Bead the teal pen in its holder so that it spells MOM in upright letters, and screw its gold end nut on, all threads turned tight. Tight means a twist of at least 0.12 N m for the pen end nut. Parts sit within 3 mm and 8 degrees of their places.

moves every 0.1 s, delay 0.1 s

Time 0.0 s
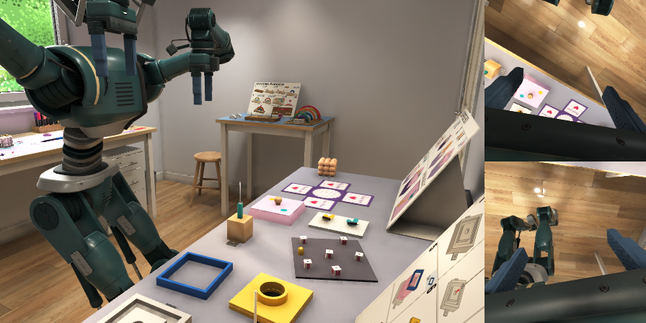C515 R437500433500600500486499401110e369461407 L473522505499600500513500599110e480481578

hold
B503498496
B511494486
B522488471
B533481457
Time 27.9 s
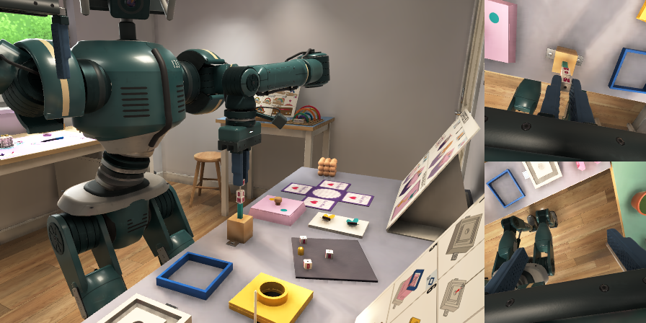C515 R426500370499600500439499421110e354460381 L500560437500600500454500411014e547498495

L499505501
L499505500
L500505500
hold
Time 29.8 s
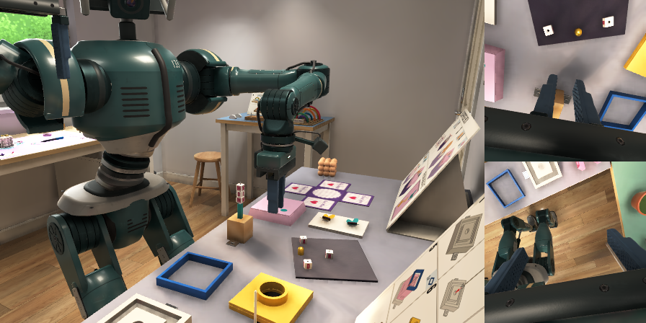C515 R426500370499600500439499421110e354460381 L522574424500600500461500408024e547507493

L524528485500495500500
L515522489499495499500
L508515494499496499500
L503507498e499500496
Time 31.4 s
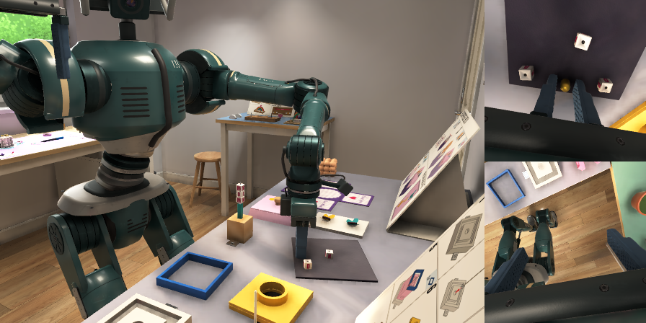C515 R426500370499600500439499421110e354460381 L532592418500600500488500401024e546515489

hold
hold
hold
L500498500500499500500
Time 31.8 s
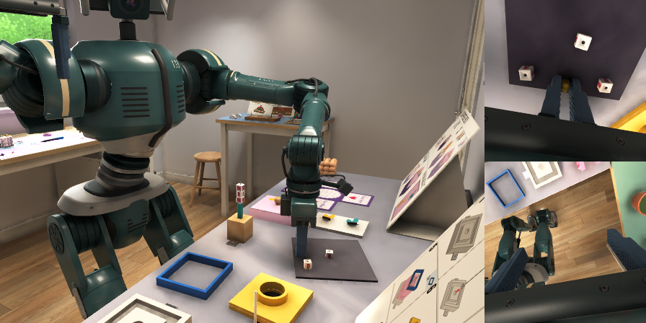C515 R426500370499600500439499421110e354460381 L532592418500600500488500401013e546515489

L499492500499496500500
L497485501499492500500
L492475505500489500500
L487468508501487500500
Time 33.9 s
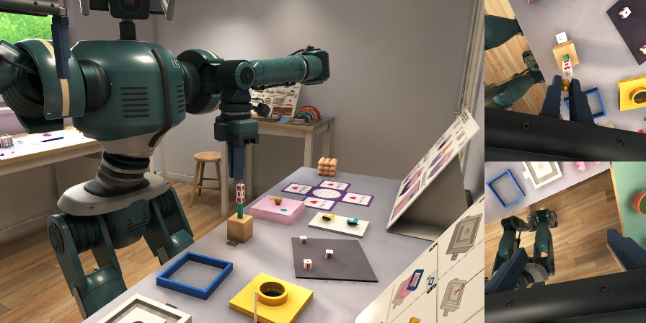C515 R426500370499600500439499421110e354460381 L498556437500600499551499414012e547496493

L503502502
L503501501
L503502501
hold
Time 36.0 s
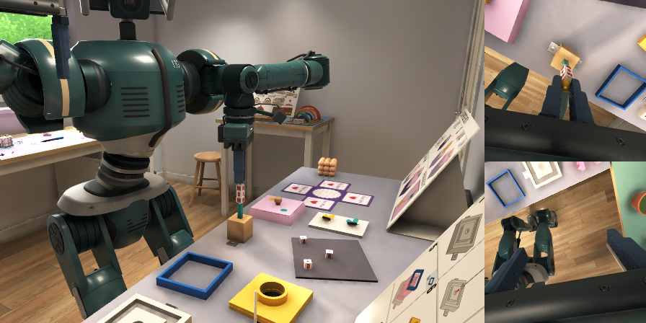C515 R426500370499600500439499421110e354460381 L499558438500600500474500403012e548500495

L500500500500560499500
L499500500500560500500
L500501500500559500500
L500500500500559500500e500502500
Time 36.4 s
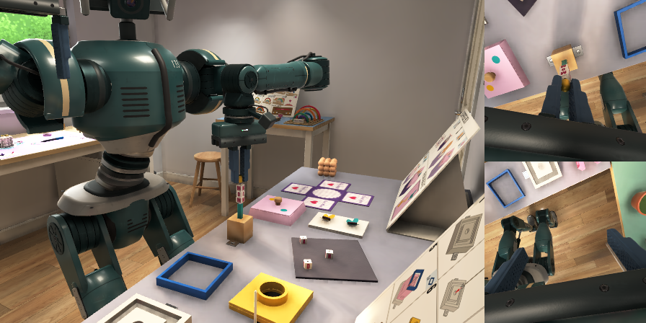C515 R426500370499600500439499421110e354460381 L499558437500600500408500460012e548501495

L500500500500560500500
L500501500500560500500
L500501500500560499500
L500500500500559499500e500498500
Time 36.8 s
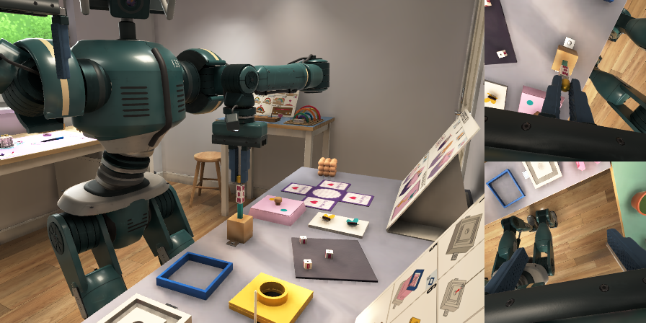C515 R426500370499600500439499421110e354460381 L499558437499600500412500547012e548502495

L500500500501559500500
L500501500501560500500
L500501500500560500500
L500501500500560500500
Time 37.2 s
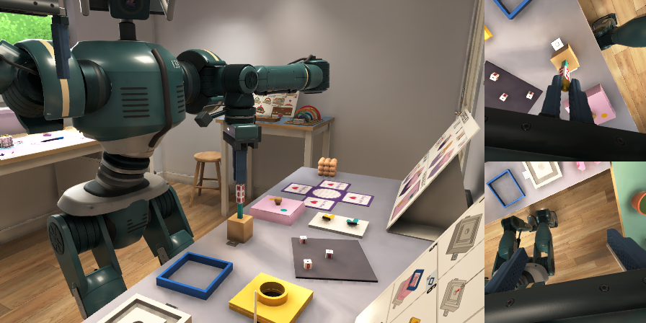C515 R426500370499600500439499421110e354461381 L499558437500600500481500598012e548502495

L500501500500559500500
L500501500500559500500e500501500
L500501500500560499500
L500501500500560499500
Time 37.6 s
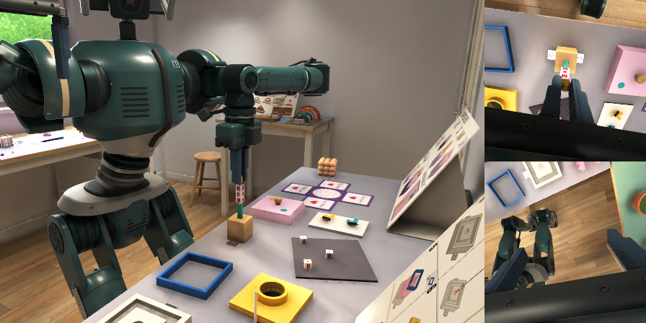C515 R426500370499600500439499421110e354460381 L499558437499600500565500576012e548504495

L500501500500560500500
L500501500501560500500
L500501500501559500500e499499498
L500501500500556500510
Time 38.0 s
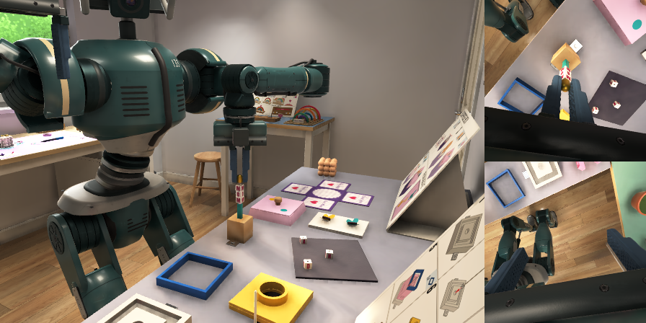C515 R426500370499600500439499421110e354460381 L499558438500600500599500485012e548504495

L500501500500535500506
L500501500500512500500
L500500500500502500500
L500500500500496500500
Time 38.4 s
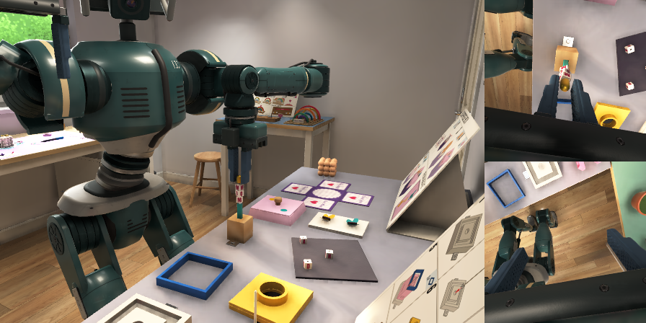C515 R426500370499600500439499421110e354461381 L499559437499600500584501446018e548505495

L500500500500475500500
L500500500500453500500
L500499500500442500500
L500499500500440500500
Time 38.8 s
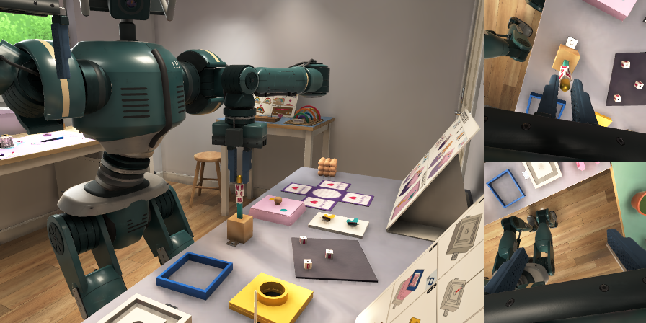C515 R426500370499600500439499421110e354461381 L499559438499600500598501479018e548505495

L500500500500440500500e500495500
L500500500500441500500
L500500500499441500500
L500500500499440500500
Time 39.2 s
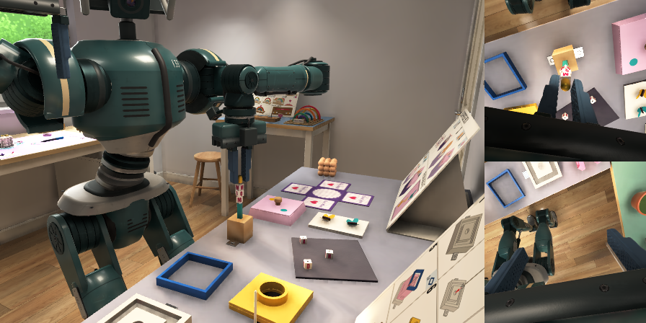C515 R426500370499600500439499421110e354460381 L499559438500600500570500572018e548503495

L500500500500440501500
L500500500500441501500
L500500500500441500500e500496500
L500500500500440500500
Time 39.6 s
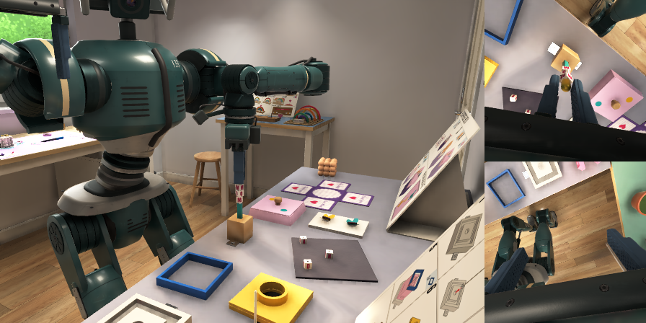C515 R426500370499600500439499421110e354460381 L499559438500600500499500600018e548503495

L500500500500440500500
L500500500500441500500
L500500500500441500500e500497500
L500500500500440500500
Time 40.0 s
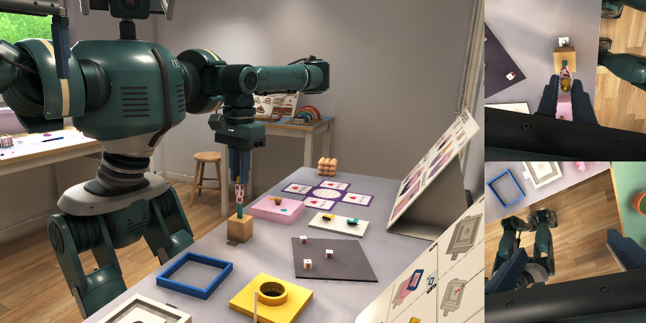C515 R426500370499600500439499421110e354460381 L499559438500600500421500562018e548502495

L500500500499440500500
L500500500499440500500e500496501
L500500500500441501500
L500500500500441501500
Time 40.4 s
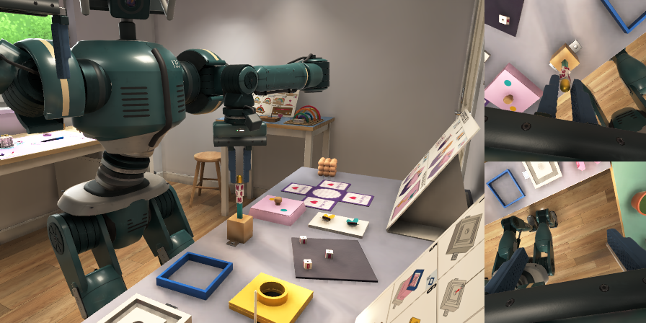C515 R426500370499600500439499421110e354460381 L499559438500600500403500476018e548501495

L500500500500440500500
L500500500500440500500e499495499
L500500500500441500500
L500500500500441500500
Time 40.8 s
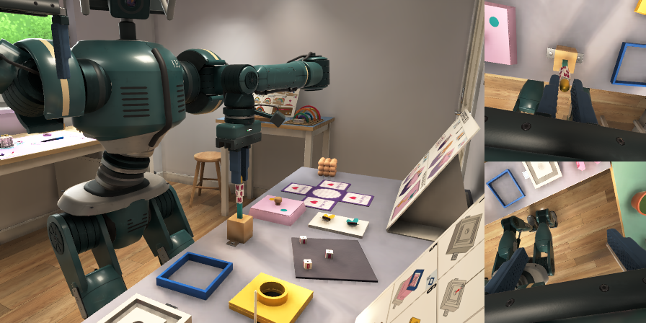C515 R426500370499600500439499421110e354460381 L499559438500600500458500409018e548500495

L500500500500440500500
L500500500500444500500
L500500500500465500500
hold
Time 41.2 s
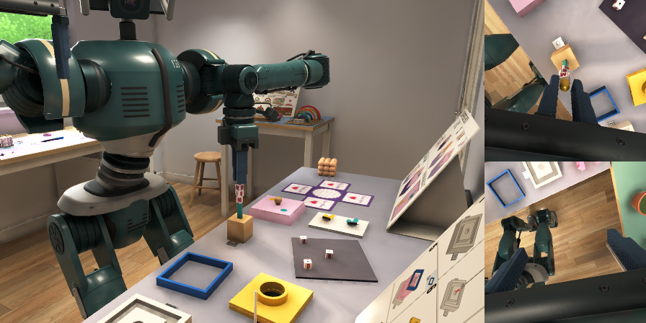C515 R426500370499600500439499421110e354460381 L499559438500600500542500409018e547499495

hold
L500500500500500500500
hold
L500500500500500500507
hold
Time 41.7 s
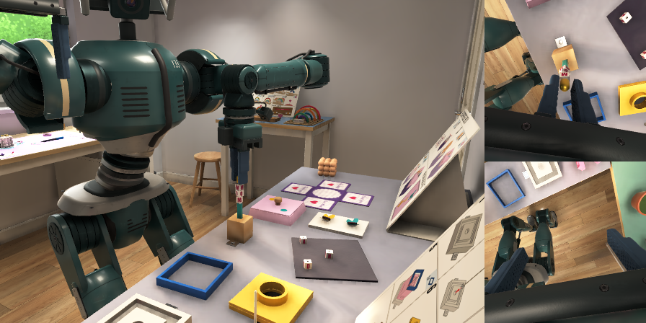C515 R426500370499600500439499421110e354460381 L499559438500600500552500415018e547499495

L500500500500502500500
L500501500500513500500
L500502500500524500500e501499502
L500503500500531500500
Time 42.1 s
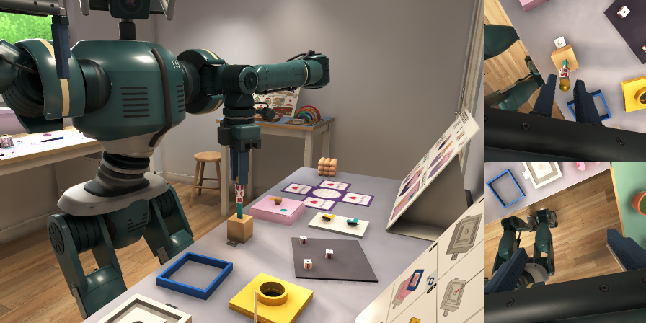C515 R426500370499600500439499421110e354460381 L499559438500600500540500408025e547499495

L500504500500535500500
L500505499500538500500
L500505500500538500500
L500505500500538500500
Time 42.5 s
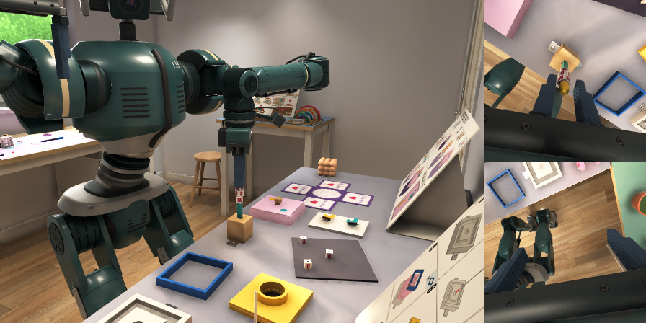C515 R426500370499600500439499421110e354461381 L499561437500600500488500401025e547500495

L500504500500537500500
L500503500500533500500e500499500
L500502500500528500486
L500501500500517500500
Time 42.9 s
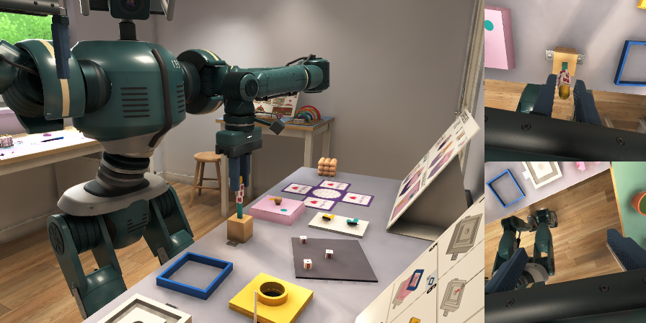C515 R426500370499600500439499421110e354460381 L499562437500600500440500420024e548501495

L500500500500506500500
L500500500
L500500500500503500500
L500500500500516500500
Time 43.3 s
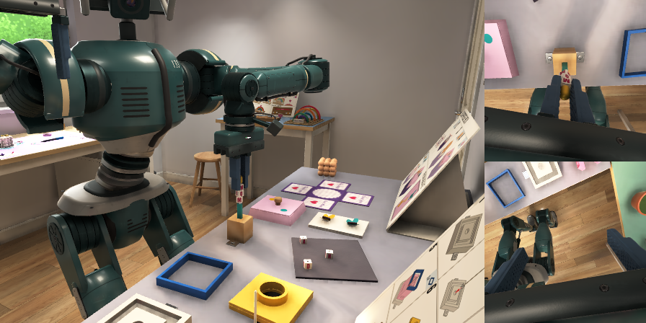C515 R426500370499600500439499421110e354460381 L499563437500600500431500428014e548501495

L500500500500526500500
L500500500500520500500
L500500500500507500511
hold
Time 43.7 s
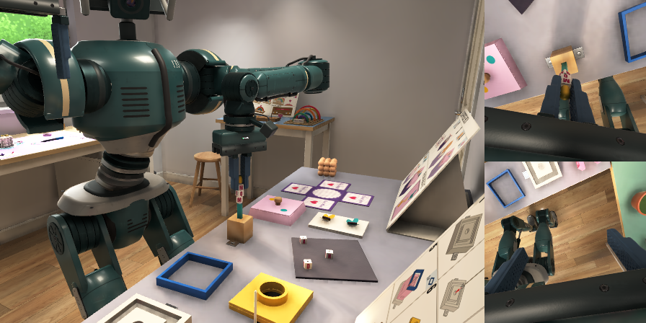C515 R426500370499600500439499421110e354460381 L499562437500600500414500448014e548502495

hold
L500500500500500500500
L500501500
L500504500
L500507500
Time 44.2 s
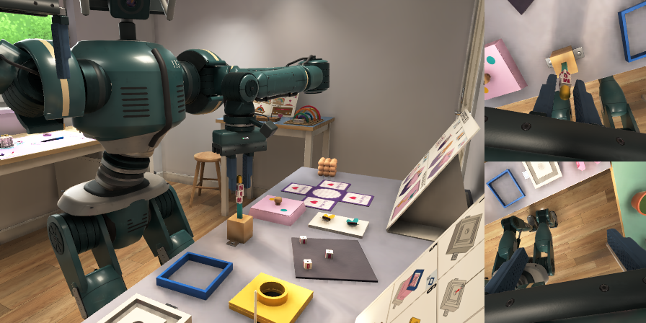C515 R426500370499600500439499421110e354460381 L499563437500600500414500448025e548502495

L500508500
L500507500500500500486
L500504500
hold
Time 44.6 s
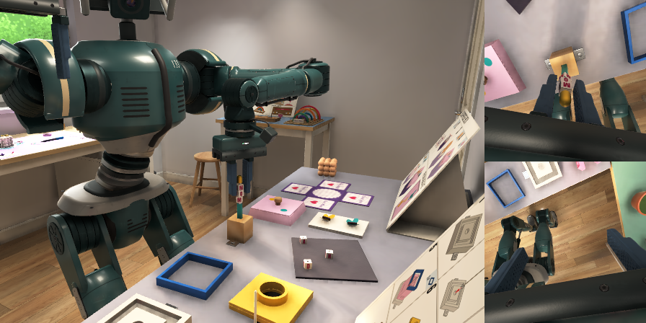C515 R426500370499600500439499421110e354460381 L499566438499600500414500448016e548504494

hold
L500500500500503500500
L500500500500515500500
L500500500500529500500
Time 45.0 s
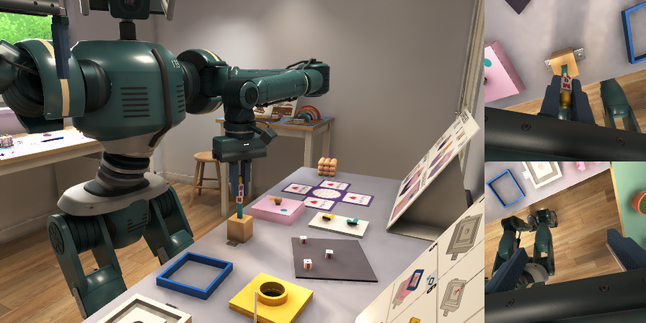C515 R426500370499600500439499421110e354460381 L499566437499600500414500450014e548504494

L500500500499536500500
L500500500499534500500e499496500
L500500500500521500500
L500500500500508500511
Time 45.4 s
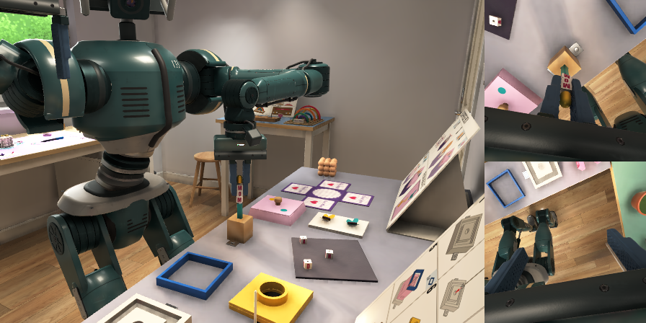C515 R426500370499600500439499421110e354461381 L499566437499600500400499495014e548503495

hold
hold
hold
hold
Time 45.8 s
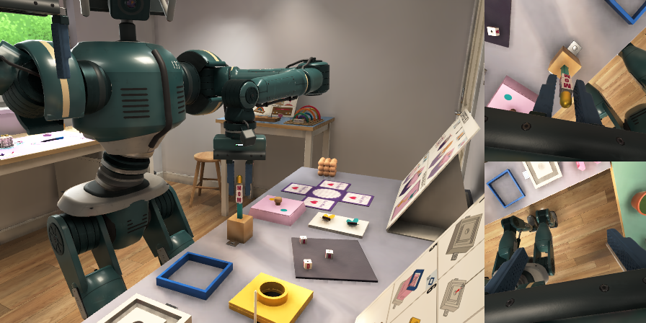C515 R426500370499600500439499421110e354461381 L499566437499600500400499502025e548503495

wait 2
L500501500
L500504500501500499500
L500507500
L500508500500500500500
L501507500499500500486
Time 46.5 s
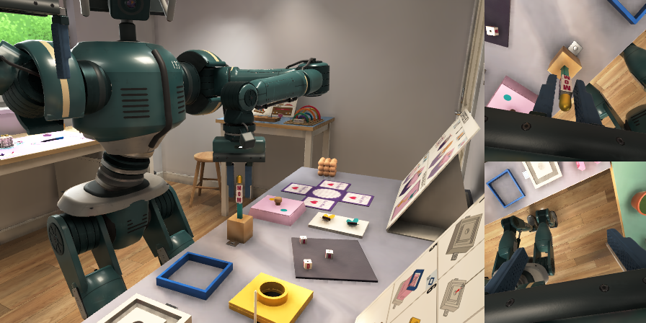C515 R426500370499600500439499421110e354461381 L499568437500600500400500502025e548504494

L500504500
hold
hold
L500500500500502500500
